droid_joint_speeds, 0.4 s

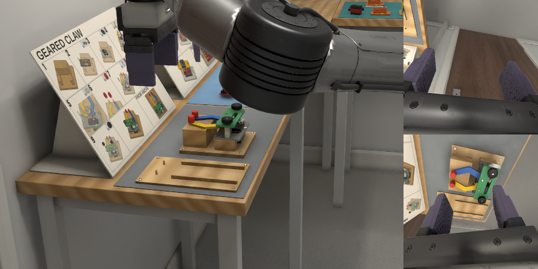R joints 100 39 -97 98 -83 89 126, 543 -189 199, 1 0 -100, -92 -38 -1, 60. L joints 109 53 -89 102 105 -103 51, 499 292 315, 0 0 -100, 0 100 0, 94. Torso joints 316. Camera 148 1203 605, 27 -88 -38, -96 -28 -4

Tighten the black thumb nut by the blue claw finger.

done
